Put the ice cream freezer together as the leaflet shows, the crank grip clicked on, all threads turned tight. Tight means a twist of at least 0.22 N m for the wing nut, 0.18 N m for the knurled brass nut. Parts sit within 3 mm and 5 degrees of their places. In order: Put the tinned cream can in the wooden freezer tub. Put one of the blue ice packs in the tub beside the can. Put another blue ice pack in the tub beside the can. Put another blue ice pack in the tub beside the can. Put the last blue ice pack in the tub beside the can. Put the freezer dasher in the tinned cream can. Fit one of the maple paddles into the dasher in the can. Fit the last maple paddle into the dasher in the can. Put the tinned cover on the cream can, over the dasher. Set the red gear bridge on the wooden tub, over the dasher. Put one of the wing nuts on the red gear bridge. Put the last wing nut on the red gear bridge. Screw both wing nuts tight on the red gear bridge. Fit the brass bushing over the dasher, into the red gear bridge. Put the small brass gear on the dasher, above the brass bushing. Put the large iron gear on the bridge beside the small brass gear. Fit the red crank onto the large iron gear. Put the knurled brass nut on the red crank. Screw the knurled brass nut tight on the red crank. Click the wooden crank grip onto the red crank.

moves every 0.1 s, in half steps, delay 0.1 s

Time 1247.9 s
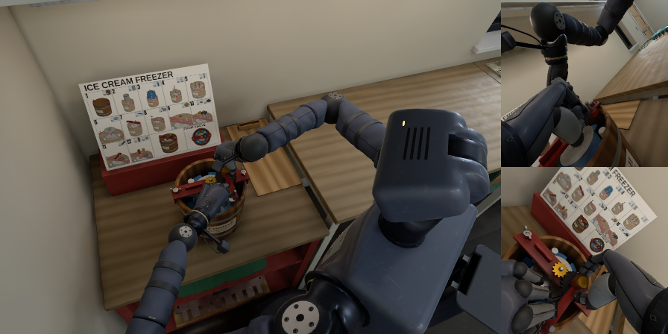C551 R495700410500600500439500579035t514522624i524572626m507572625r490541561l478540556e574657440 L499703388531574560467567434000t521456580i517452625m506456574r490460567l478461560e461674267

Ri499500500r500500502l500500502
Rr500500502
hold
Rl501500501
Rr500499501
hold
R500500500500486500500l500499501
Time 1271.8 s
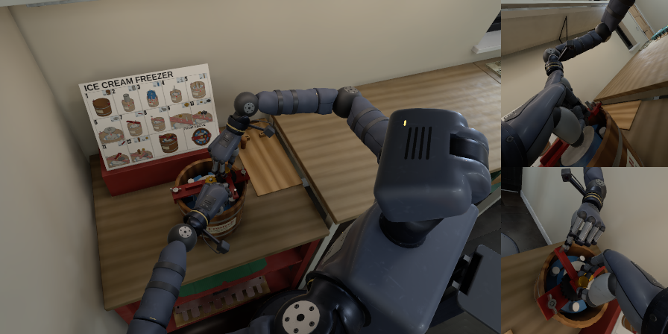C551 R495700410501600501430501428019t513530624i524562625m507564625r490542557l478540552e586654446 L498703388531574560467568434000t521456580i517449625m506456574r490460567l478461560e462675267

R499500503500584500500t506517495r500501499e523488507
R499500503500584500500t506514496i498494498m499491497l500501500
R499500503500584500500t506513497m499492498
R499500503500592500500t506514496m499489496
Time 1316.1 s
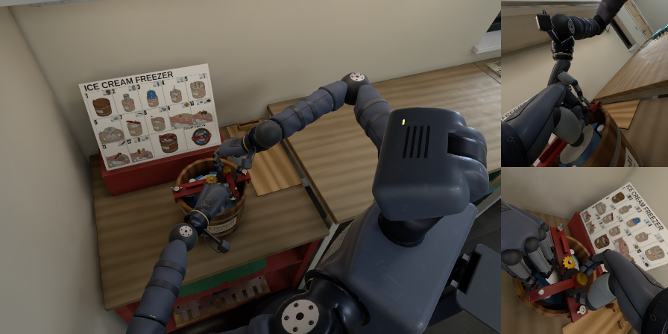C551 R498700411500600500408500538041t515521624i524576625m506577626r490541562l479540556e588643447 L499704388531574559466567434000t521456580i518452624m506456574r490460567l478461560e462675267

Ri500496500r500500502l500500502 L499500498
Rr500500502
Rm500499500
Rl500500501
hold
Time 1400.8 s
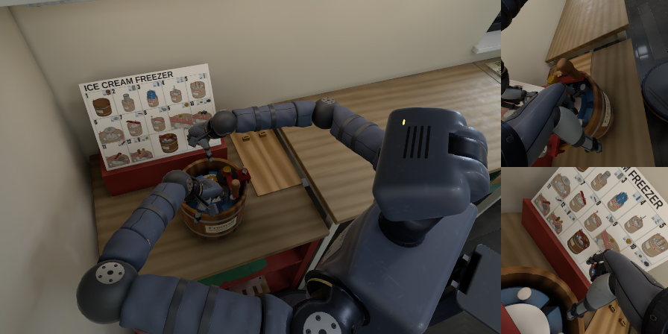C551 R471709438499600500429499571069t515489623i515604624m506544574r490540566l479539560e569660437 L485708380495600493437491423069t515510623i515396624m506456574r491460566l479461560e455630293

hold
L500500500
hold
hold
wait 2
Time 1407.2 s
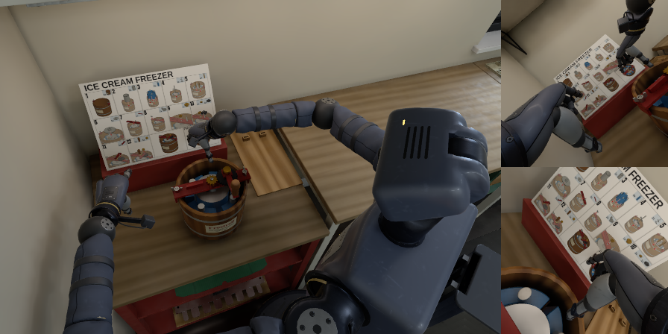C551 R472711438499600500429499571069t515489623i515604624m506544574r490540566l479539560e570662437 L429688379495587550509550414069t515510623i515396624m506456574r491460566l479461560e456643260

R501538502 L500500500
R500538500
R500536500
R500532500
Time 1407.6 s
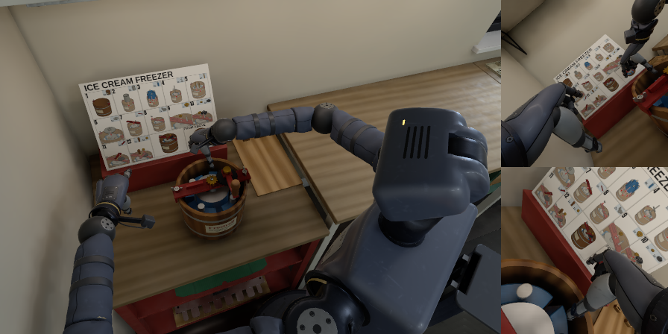C551 R472718438499600500429499571069t515489623i515604624m506544574r490540566l479539560e570665436 L429688379495587550509550414069t515510623i515396624m506456574r491460566l479461560e456643260

R499524498
R501518497
R502514499
R500508500
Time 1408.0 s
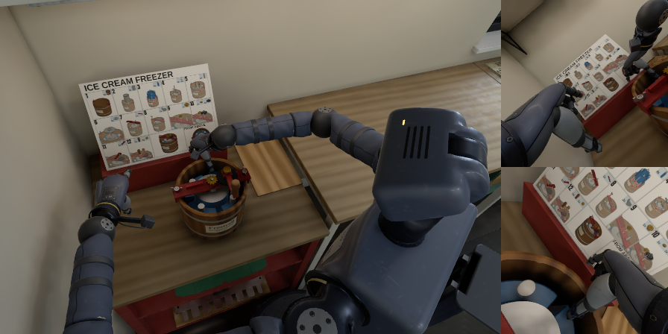C551 R472724438499600500429499571069t515489623i515604624m506544574r490540566l479539560e570668435 L429688379495587550509550414069t515510623i515396624m506456574r491460566l479461560e456643260

R500506500
R502506499
R502506499
Re501496502
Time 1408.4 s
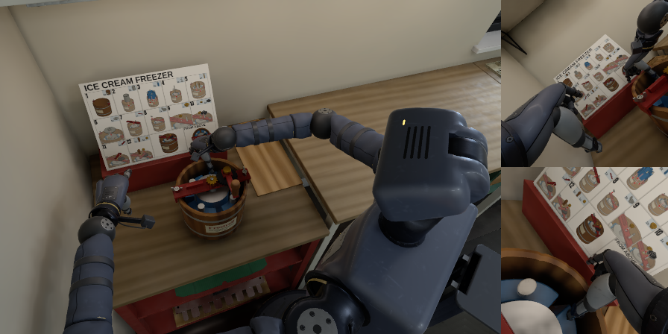C551 R472725438499600500429499571070t515489623i515604624m506544574r490540566l479539560e570668435 L429688379495587550509550414069t515510623i515396624m506456574r491460566l479461560e456643260

hold
R504504499
R504504499501500502500t500501500
R504506499
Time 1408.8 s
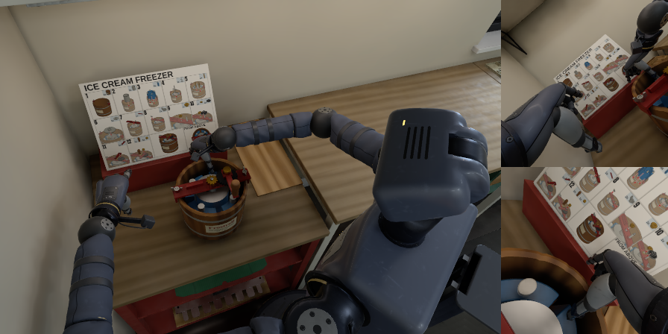C551 R472725438499600499429500571069t515489623i515604624m506544574r490540566l479539560e570667435 L429688379495587550509550414069t515510623i515396624m506456574r491460566l479461560e456643260

R506506498
hold
R504506501t500499500
R504506501
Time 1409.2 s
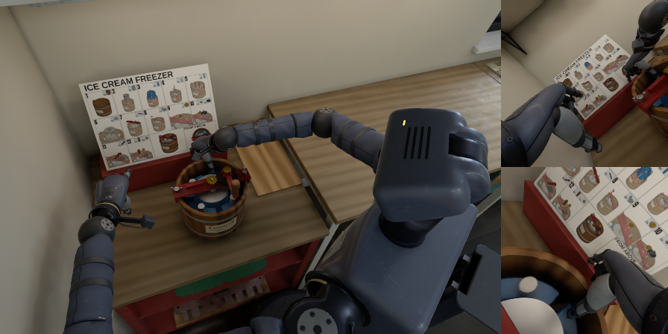C551 R472725438498600499429499571068t515491624i515604624m506544574r490540566l479539560e570668435 L429688379495587550509550414069t515510623i515396624m506456574r491460566l479461560e456643260

Rt500498499
hold
hold
Rt499499499
Rt499500499
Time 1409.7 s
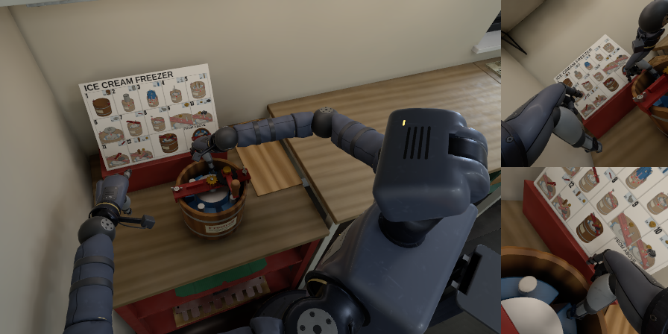C551 R473725438498600499429499571069t516490623i515604624m506544574r490540566l479539560e571668436 L429688379495587550509550414069t515510623i515396624m506456574r491460566l479461560e456643260

Rt499502500
Rt499504501
hold
hold
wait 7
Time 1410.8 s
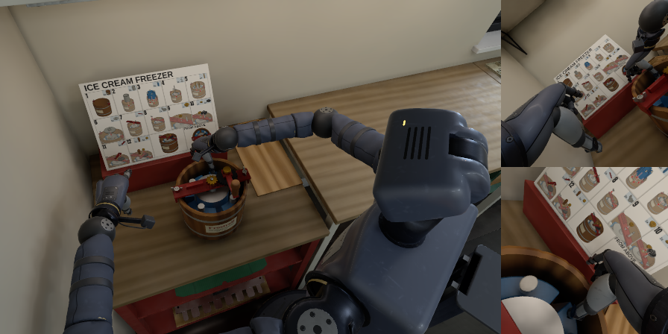C551 R473725437498600499429499571067t515492623i515604624m506544574r490540566l479539560e571668436 L429688379495587550509550414069t515510623i515396624m506456574r491460566l479461560e456643260

hold
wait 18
R501504502t499502500
hold
R501502502
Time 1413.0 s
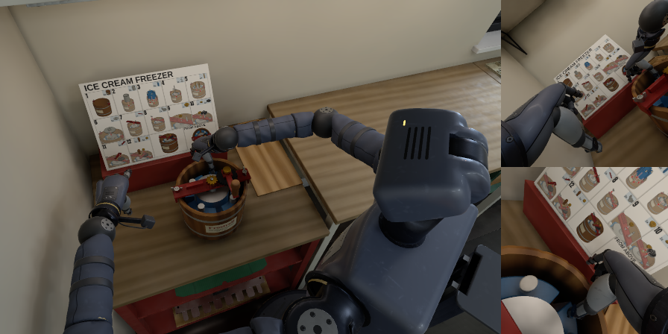C551 R473725437498600499429499571067t515492623i515604624m506544574r490540566l479539560e571668436 L429688379495587550509550414069t515510623i515396624m506456574r491460566l479461560e456643260

hold
R501500502
hold
R498498501
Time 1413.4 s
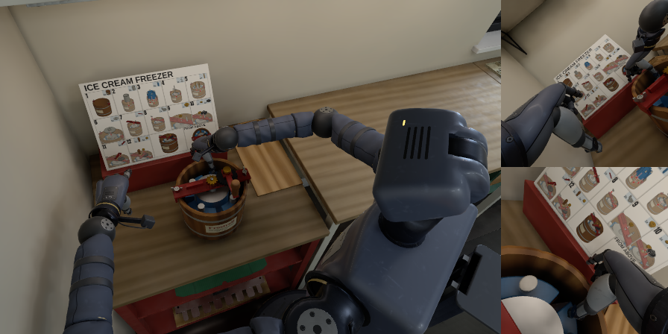C551 R473725437498600499429499571066t515493623i515604624m506544574r490540566l479539560e571668436 L429688379495587550509550414069t515510623i515396624m506456574r491460566l479461560e456643260

R498496501
R500494500
R500490500t500497501
R500482500t501496500
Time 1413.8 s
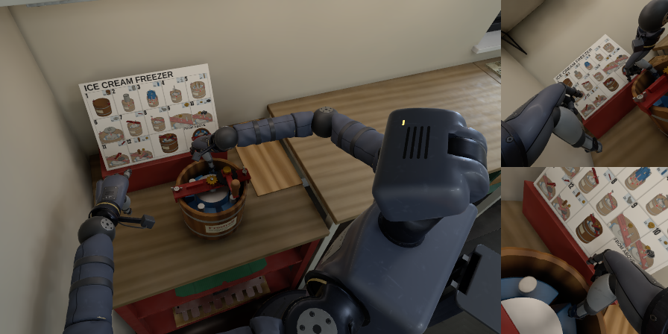C551 R473724438498600500429499571065t514494623i515604624m506544574r490540566l479539560e571667436 L429688379495587550509550414069t515510623i515396624m506456574r491460566l479461560e456643260

R500472500
R500466500
R501464502
R502464499
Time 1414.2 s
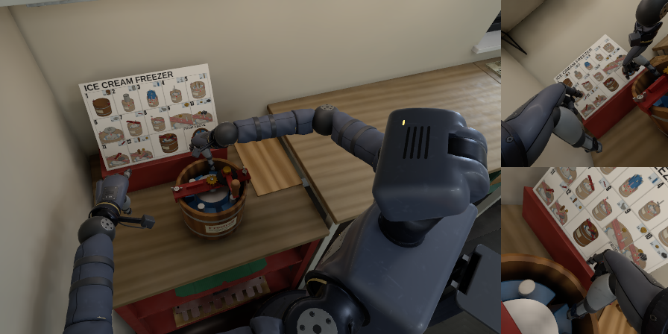C551 R472719438498600500429499571069t515490623i515604624m506544574r490540566l479539560e571665436 L429688379495587550509550414069t515510623i515396624m506456574r491460566l479461560e456643260

R502464499
R500466500
R500468500e497478505
R500480500
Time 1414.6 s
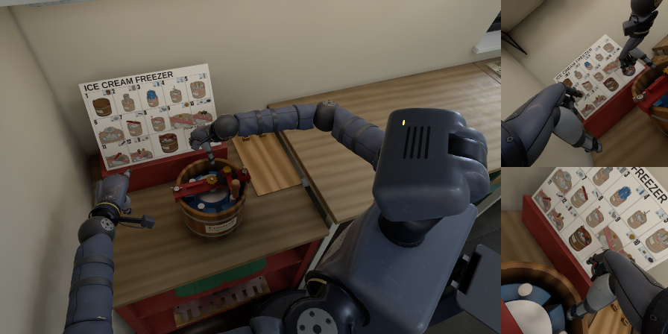C551 R473711438498600500429499571069t515490623i515604624m506544574r490540566l479539560e571662438 L429688379495587550509550414069t515510623i515396624m506456574r491460566l479461560e456643260

hold
hold
hold
hold
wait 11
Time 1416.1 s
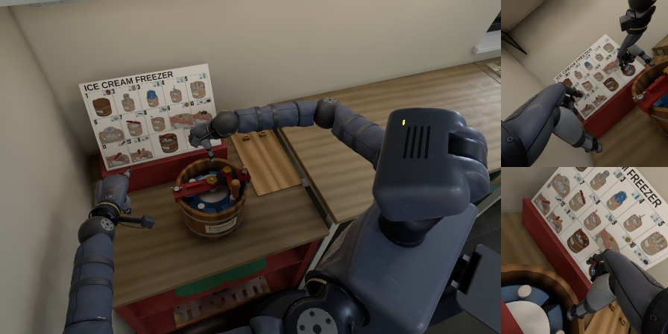C551 R473709438498600500429499571069t515490623i515604624m506544574r490540566l479539560e571660438 L429688379495587550509550414069t515510623i515396624m506456574r491460566l479461560e456643260

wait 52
R499514503
R497528503499502498500
R497536503
R499538503500500500500
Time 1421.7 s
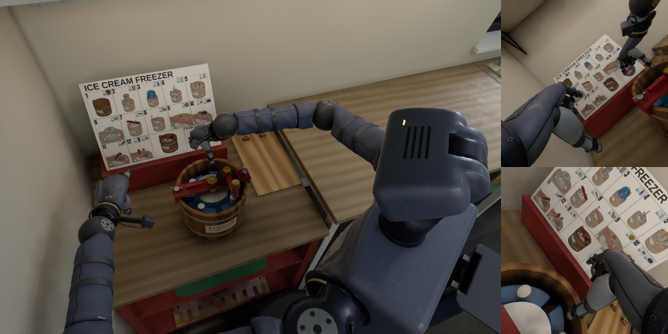C551 R472712438499600499430500571069t515490623i515604624m506544574r490540566l479539560e570661437 L429688379495587550509550414069t515510623i515396624m506456574r491460566l479461560e456643260

R502538499
R502534499
R500530500
R500526500
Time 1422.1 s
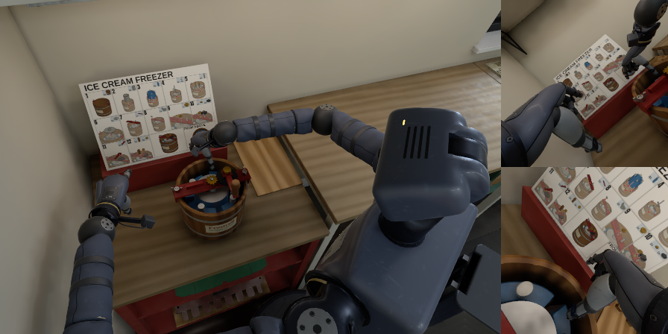C551 R472721438499600499430499571069t515490623i515604624m506544574r490540566l479539560e570666436 L429688379495587550509550414069t515510623i515396624m506456574r491460566l479461560e456643260

R500520500
R500514500
R502508499
R502506499
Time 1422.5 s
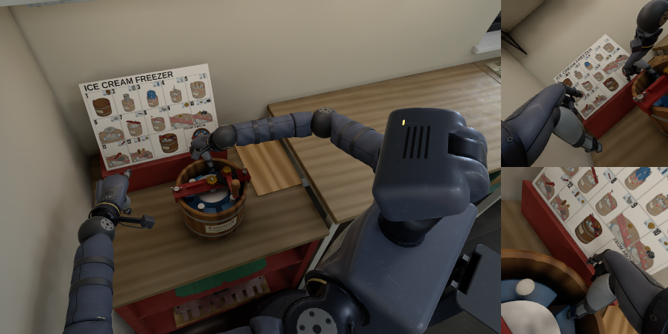C551 R472725438499600499430499571069t515490623i515604624m506544574r490540566l479539560e570668435 L429688379495587550509550414069t515510623i515396624m506456574r491460566l479461560e456643260

R502504499
R501504497
R501504497
hold
R502504499
R504504499
R506504498
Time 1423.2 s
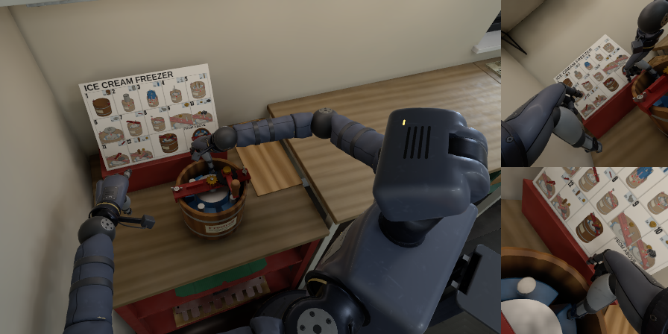C551 R472725438499600499429500571069t515490623i515604624m506544574r490540566l479539560e570668435 L429688379495587550509550414069t515510623i515396624m506456574r491460566l479461560e456643260

R505504496
R505504496t499499499
R506504498
R506504498t500500499
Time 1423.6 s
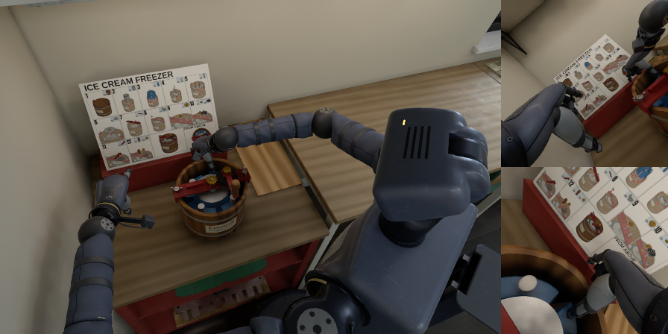C551 R473725437499600499430500571068t515491623i515604624m506544574r490540566l479539560e571668435 L429688379495587550509550414069t515510623i515396624m506456574r491460566l479461560e456643260

R506504498t500502500
Rt500503501
hold
hold
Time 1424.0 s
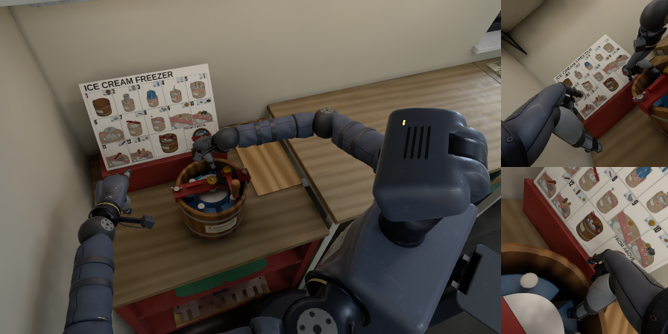C551 R474725437499600499429500571067t515492623i515604624m506544574r490540566l479539560e571668436 L429688379495587550509550414069t515510623i515396624m506456574r491460566l479461560e456643260

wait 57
Rt499501500
hold
hold
R503508501
hold
hold
R503510501
hold
R504510501
R506508498
hold
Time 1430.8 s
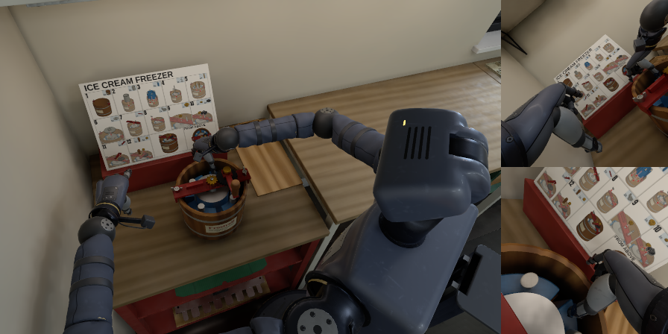C551 R474725437499600499429500571065t515494624i515604624m506544574r490540566l479539560e572668436 L429688379495587550509550414069t515510623i515396624m506456574r491460566l479461560e456643260

R506510500
hold
R504510501
hold
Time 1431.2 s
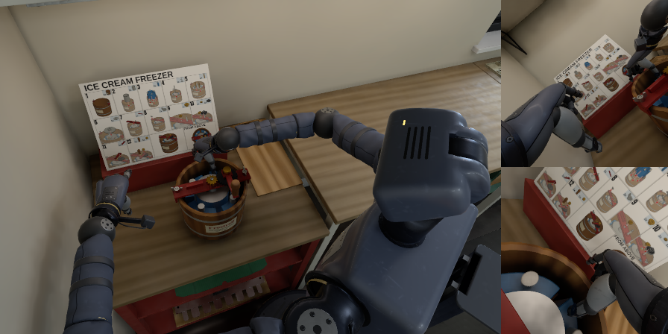C551 R474725437499600499430500571065t516494624i515604624m506544574r490540566l479539560e572668436 L429688379495587550509550414069t515510623i515396624m506456574r491460566l479461560e456643260

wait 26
R502508499
R504508499e501496502
R503508497
hold
R503508497
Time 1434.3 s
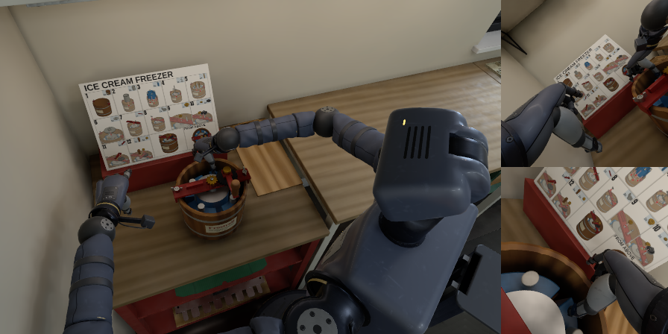C551 R474725436499600499430500571065t515494624i515604624m506544574r490540566l479539560e572667436 L429688379495587550509550414069t515510623i515396624m506456574r491460566l479461560e456643260

R504508494t500499499
hold
hold
Rt502499500
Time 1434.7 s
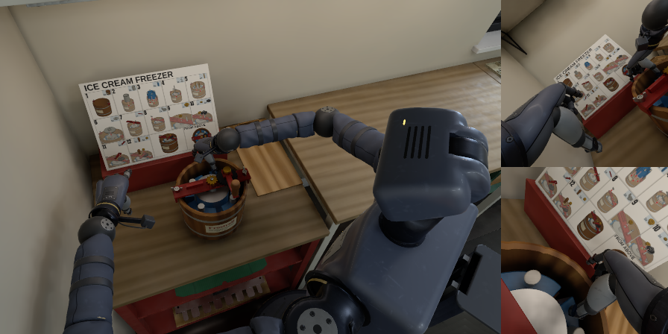C551 R475725436499600499430500571064t514495623i515604624m506544574r490540566l479539560e572668436 L429688379495587550509550414069t515510623i515396624m506456574r491460566l479461560e456643260

hold
hold
Rt502499500
hold
Rt502499500
hold
Rt503499500
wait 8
Rt503500500
hold
hold
hold
Rt503499500
hold
hold
hold
hold
hold
Rt502501501
hold
Rt502501500
Rt502500500
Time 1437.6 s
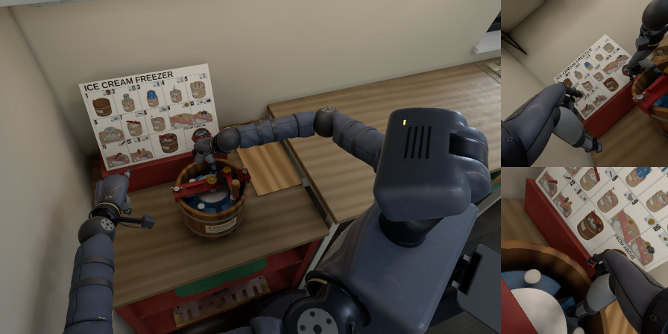C551 R475725436499600499429500571066t517493623i515604624m506544574r490540566l479539560e572668436 L429688379495587550509550414069t515510623i515396624m506456574r491460566l479461560e456643260

R501506497t501500500
hold
R502504499
Rt502500500
R502502499
hold
R502500499t501500500
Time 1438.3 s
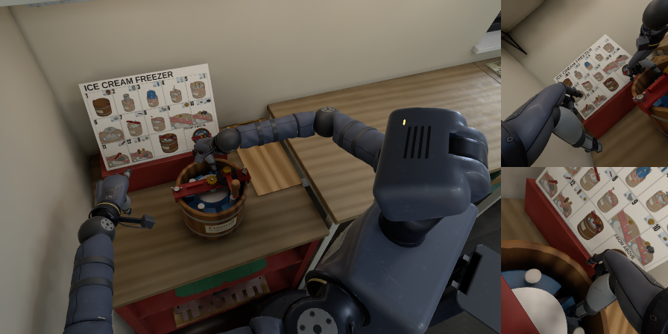C551 R475725436499600499429500571066t517493623i515604624m506544574r490540566l479539560e572668436 L429688379495587550509550414069t515510623i515396624m506456574r491460566l479461560e456643260

hold
R500498500
R500494500
R500492500t499499500
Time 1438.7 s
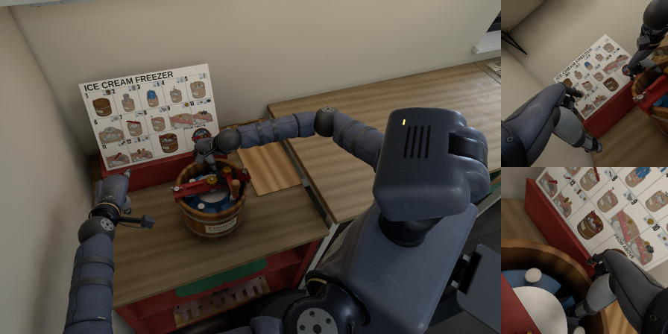C551 R475725436499600499429500571066t518493623i515604624m506544574r490540566l479539560e572668436 L429688379495587550509550414069t515510623i515396624m506456574r491460566l479461560e456643260

R500490500t497497501
R500482500
R499472503t498498500
R495466504
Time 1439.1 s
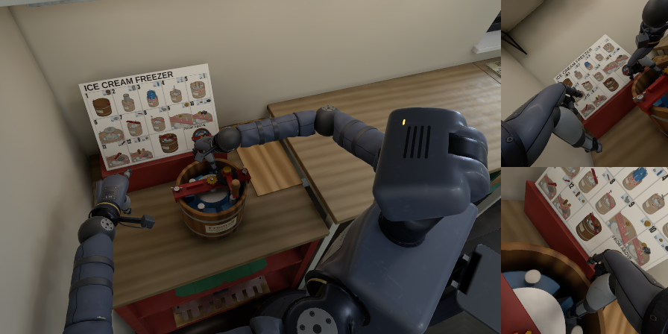C551 R475721436498600499429499571069t516490624i515604624m506544574r490540566l479539560e572666437 L429688379495587550509550414069t515510623i515396624m506456574r491460566l479461560e456643260

R492466507
R490466508
R490466508
R492468507
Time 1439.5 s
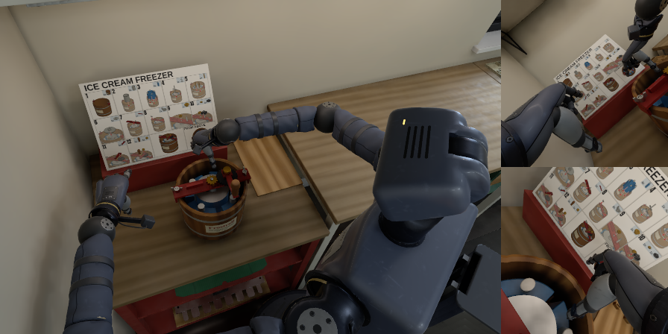C551 R473714437498600499430499571069t515490623i515604624m506544574r490540566l479539560e571663437 L429688379495587550509550414069t515510623i515396624m506456574r491460566l479461560e456643260

R494468506
R495476504
hold
hold
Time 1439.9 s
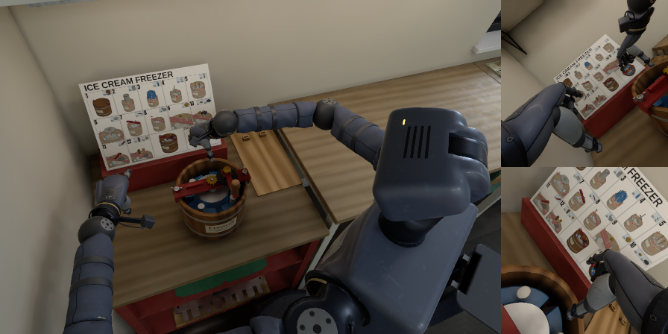C551 R472709438498600499430499571069t515490623i515604624m506544574r490540566l479539560e570661437 L429688379495587550509550414069t515510623i515396624m506456574r491460566l479461560e456643260

hold
hold
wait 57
R486500484496492499500
R470500468489482499500e475494489
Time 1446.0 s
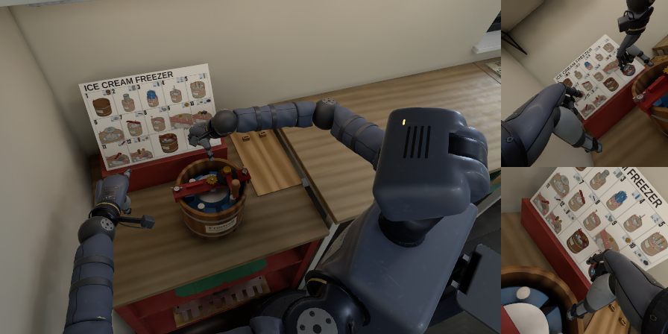C551 R472709438498600499430499571069t515490623i515604624m506544574r490540566l479539560e570661437 L429688379495587550509550414069t515510623i515396624m506456574r491460566l479461560e456643260

R459502459485478499500
R456502456483476499500
R457502453483476499500
R457502453483476499500
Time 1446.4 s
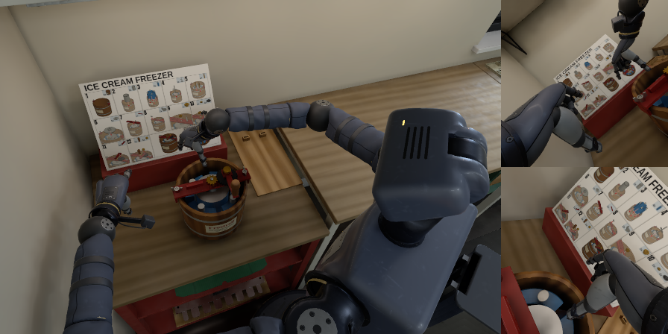C551 R464709430500599489420507559069t515490623i515604624m506544574r490540566l479539560e564660434 L429688379495587550509550414069t515510623i515396624m506456574r491460566l479461560e456643260

R457502453483476499500
R456502456483476499500
R459502459485478499500
R467502465487482500500
